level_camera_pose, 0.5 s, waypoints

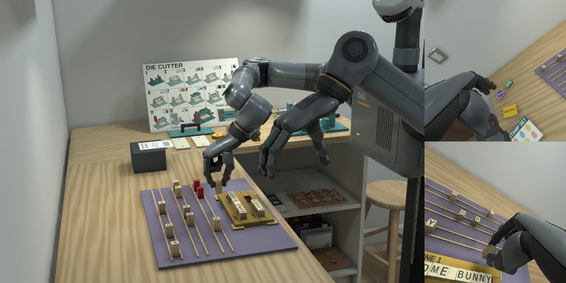R -4 542 1318, -1 100 -1, -100 -1 7, 3, tips 16 33 123, 25 61 125, 6 44 67, -13 41 60. L 141 339 901, 0 100 0, 97 0 26, 96, tips 17 13 122, 29 -106 123, 6 -107 125, -18 -107 121. Camera 1449, -1 31 95, 100 4 0
R499635580499600499400499507003t500500500i500500500m500500500r500500500 L535585475500600500597500526096t500500500i500500500m500500500r500500500

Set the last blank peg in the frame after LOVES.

R521636577499600499400499507000t501506498i499494498m500500501
